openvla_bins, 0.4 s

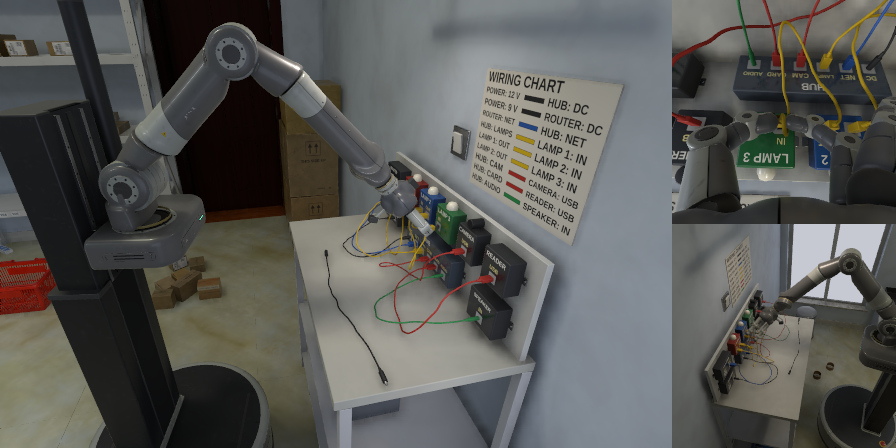R 255 10 1075, 64 62 46, -20 -44 87, 8, tips 0 -20 158, 30 122 159, 0 11 161, -30 123 159. Camera 671, -1 -89 -45

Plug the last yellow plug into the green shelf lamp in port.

130 128 129 128 128 128 0 128 128 128 128 128 128 128 128 128 128 128 128
